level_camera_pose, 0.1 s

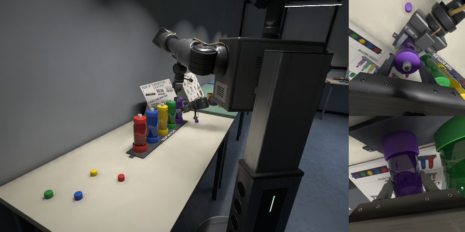R 38 444 1329, -80 42 43, -47 1 -88, 66. L 43 354 1325, 0 100 1, -2 1 -100, 62. Base. Camera 537, 2 34 94, 100 -4 0
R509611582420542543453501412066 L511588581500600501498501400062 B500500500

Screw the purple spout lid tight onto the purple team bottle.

R509611582420542542454502411048 L511589581500600500505500400045
